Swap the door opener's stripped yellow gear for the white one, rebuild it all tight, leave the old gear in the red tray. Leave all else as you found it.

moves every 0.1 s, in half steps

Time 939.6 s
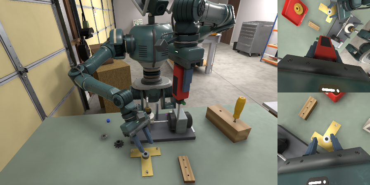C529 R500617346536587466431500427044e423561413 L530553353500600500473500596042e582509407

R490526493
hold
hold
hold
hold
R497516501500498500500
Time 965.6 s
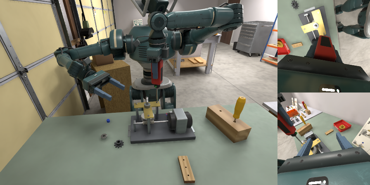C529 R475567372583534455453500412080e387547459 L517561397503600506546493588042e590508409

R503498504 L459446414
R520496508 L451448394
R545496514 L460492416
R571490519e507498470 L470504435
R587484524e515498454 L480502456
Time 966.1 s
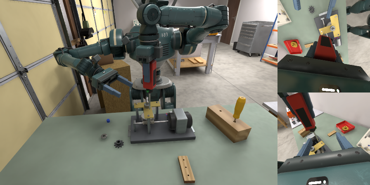C529 R486565375583534455453500412080e388547455 L507555376500600501548500588042e576509407

R576484523 L490498479
R553490518 L496498494
R527494509
hold
hold
hold
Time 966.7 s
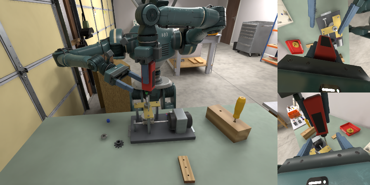C529 R496563378583534455453500412080e390547448 L506555375500600500548500588042e574510407

hold
R510512489
R523522482
R532526476
R535524475
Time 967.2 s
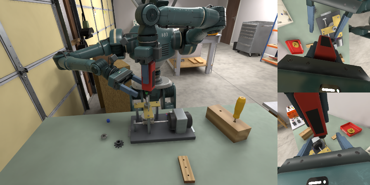C529 R501567374583534456453500412080e393549443 L506555375500600500548500588042e574510407

R532520478
R526514484
R512506486
R499502484
R490498484
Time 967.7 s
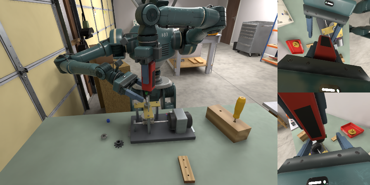C529 R505570370583534456453500412080e397552436 L506555374499600499548501588042e574510407

R488498485
R486496502
R484492519
R478486534 L502498501
R474486538
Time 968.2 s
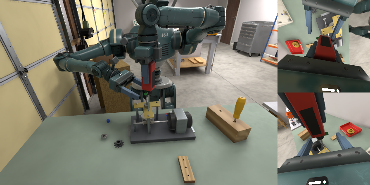C529 R500568373583534455453500412080e394551440 L506555375500600500548500588042e574510407

R475488532
R481490524
R490494515
hold
hold
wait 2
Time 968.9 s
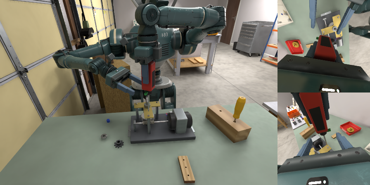C529 R497566378583534455453500412080e391548447 L506555375500600500548500588042e573510407

hold
R500498500
hold
R499498502
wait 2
R488516505503502504460 L516488504500492500500
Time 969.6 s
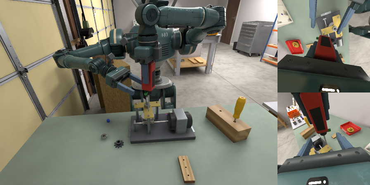C529 R496566378583534455453500412080e390548447 L506555375500600500548500588042e573510407

R473536509504504509460 L536480509500480500500
R458560512510506516461 L563482517500462500500e566478511
R450576510513510522500 L587496524500448500500e590480517
R445588501518512527500 L601506527500436500500e604488522
R447590493520514531500 L601512527502430501500e601494527
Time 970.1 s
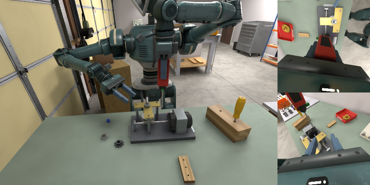C529 R486582380573551454447500415041e388547453 L523553379500600499513501599042e592506410

R448592483522514532500 L601516527502424501500e597494534
R452592475522514532500 L599518526502420501500e594496539
R458592467522514532500 L599520526500416500500e588500543
R464590461523514530500 L597520525500416500500e583502549
R467590454523514525500e529522443 L596522527503416499500e578506554
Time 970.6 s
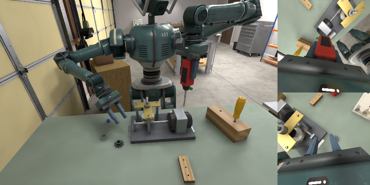C529 R474606373549577460437500423038e392552445 L549559386500600499443500582042e617505421

R474580451519512521500e532518442 L593520525502416501500e575508556
R482560457512508515500 L595522526500416500500
R489540469508504511500 L595522524501418498500
R495522484 L595524524501422498500
R498506495501502503500 L595524524500428500500
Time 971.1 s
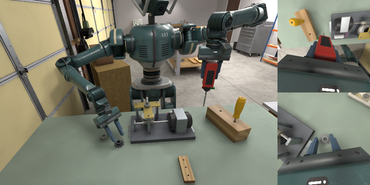C529 R469620363537587466432500427038e398555435 L574565393500600500402500522042e635510437

L595524524500434500500
L590522521500442500500e547532567
R500500500 L571518516501458498500
L548510511501474498500
L524504506501488498500
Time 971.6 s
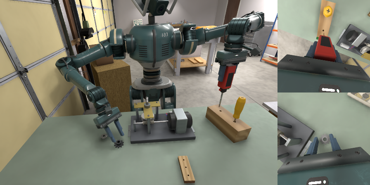C529 R469620363536587466432500427038e398555435 L595571398500600500403500477042e646519452

hold
hold
hold
hold
R499514502 L498508490
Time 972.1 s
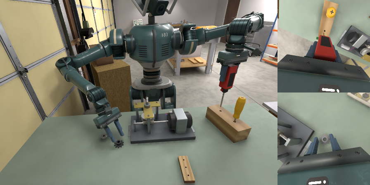C529 R469620363536587466432500427038e398555435 L596571398500600500403500475042e647519453

R496530503 L497520483
R497536501 L498526486
R498528499 L500528496
R499516502 L500538500
R499506502 L501550503
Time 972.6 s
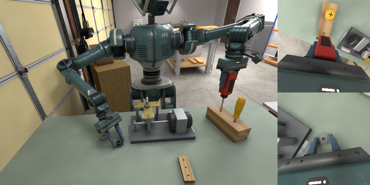C529 R469627364536587466432500427038e399558435 L595579395500600500403500475042e646521451

L499554502
L500552500
L500540500
L499526502
L499510502
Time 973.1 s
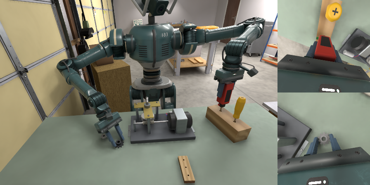C529 R469627364536587466432500427038e399558435 L595591395500600500403500475042e647525449

hold
R500500500500500500462
hold
hold
hold
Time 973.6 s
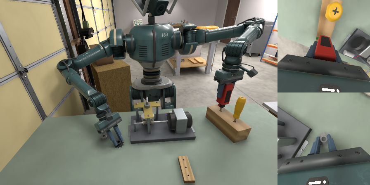C529 R469628364536587466432500427023e399558435 L595591395500600500403500475042e647525449

hold
hold
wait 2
R500490500
R499476502 L499500502500500500522
R503448504
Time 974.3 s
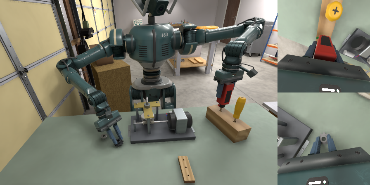C529 R469625364536587466432500427022e399557435 L595591396500600500403500475047e647525449

R510424507 L500494500
R521406515 L500474500
R532402525 L501450498e499482506
R545406534 L500430500e498476508
R554412539 L500420500e496474507
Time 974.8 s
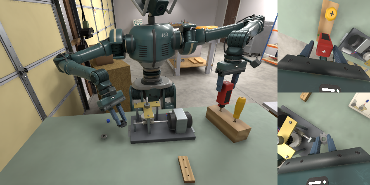C529 R477600370536587465431500427022e397550435 L595580396500600499403500475064e647522451

R562418545 L500418500e494474504
R568422548 L499420502
R570430552 L494434512
R571438554e534474455 L487450525
R575448556e542474449 L476460542502500501500
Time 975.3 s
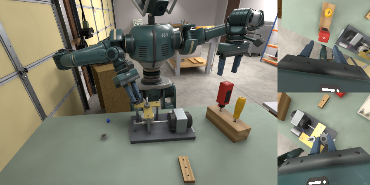C529 R494581383536587465431499427022e403544426 L593562399500600499403500475064e646516452

R570462552e543482450 L471468552
R552486538e534492464 L475478545
R531508523 L484488532
R513512509 L490494515
hold
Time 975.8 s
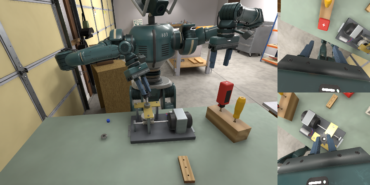C529 R504580390536587465431500427022e411543418 L589558408500600500403500475064e646515455

hold
hold
hold
R500508500
R501514503
R501520503
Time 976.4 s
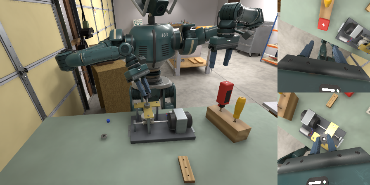C529 R505581391536587465431499427022e411543418 L589558408500600500403500475064e646515455

R500524500
R500530500
R500534500
R500536500
R500534500
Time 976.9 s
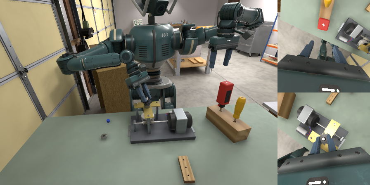C529 R505590391536587466432500427022e410548419 L589558408500600500403500475064e646515455

R500528500
R500520500
R500514500
hold
L501502498
hold
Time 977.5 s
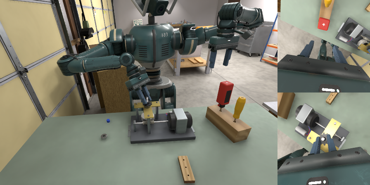C529 R505592391537586465431499427022e410550420 L589558408500600500403500475064e646515455

hold
R499508502
R499502502502500501516
R500500500
R500500500502498501500
hold
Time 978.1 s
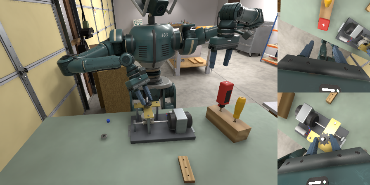C529 R504592391537586466432500427038e410550420 L589558408500600500403500475064e646515455

R500496500
R500486500
R500474500
R500462500
R497460501500500500503
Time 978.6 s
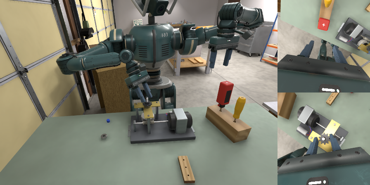C529 R504587391537587466432500427038e410547419 L589558408500600500403500475064e646515455

R487466504502492501500
R469484509504480505500e474478525
R443508511506464510500
R421532509508450515500
R412548505509436518500
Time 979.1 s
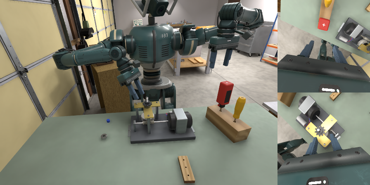C529 R494586393538590478451499413041e402544427 L589558408500600500403500475064e646516455

R412556500507426522500
R416560493505422525500
R420560486501420525500
R423560479498420526500e505504494
R424562472494420524500
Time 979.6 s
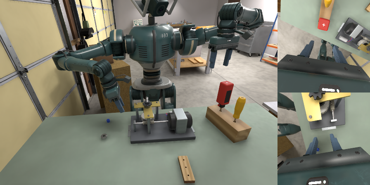C529 R474599391526597502511500401041e398547432 L589558408500600500403500475064e646515455

R426562464490422524500
R429562459488424523500
R432560452486430518500
R438556450488440514500
R454542458490458511500
